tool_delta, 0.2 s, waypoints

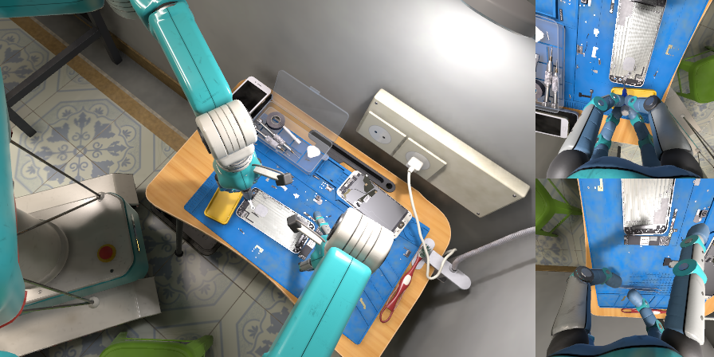R 142 704 105, 0 100 0, 99 0 16, 16, tips 0 -15 111, 93 0 111, 0 14 111, -95 0 110. L -16 693 254, 9 100 -2, 38 -6 -92, 3, tips 0 8 123, 8 0 123, 0 -8 123, -9 0 123. Base. Camera 785, 4 93 36, 100 -5 0

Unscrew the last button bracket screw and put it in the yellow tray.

R500500500500500500501i503500496m500500500r499500499 L499502502500499439497t500490494i483502490m501517489r518502489 B500500500
